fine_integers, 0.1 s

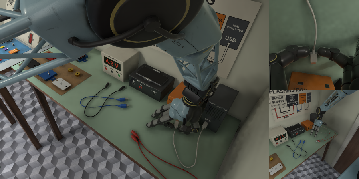R 708 -258 6, -5 11 -99, -44 89 12, 16, tips 0 -22 158, 30 107 171, 0 17 161, -30 100 174. Camera 248 -457 676, 52 50 -69, 71 -70 3
70828,-25817,569,7110,-30285,-1787,1555,0,-2163,15755,3034,10750,17066,0,1723,16052,-3034,10046,17387

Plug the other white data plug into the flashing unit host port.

70829,-25833,461,7097,-30273,-1814,1473,0,-2063,15855,3034,12350,15766,0,1523,16052,-3034,12446,15687
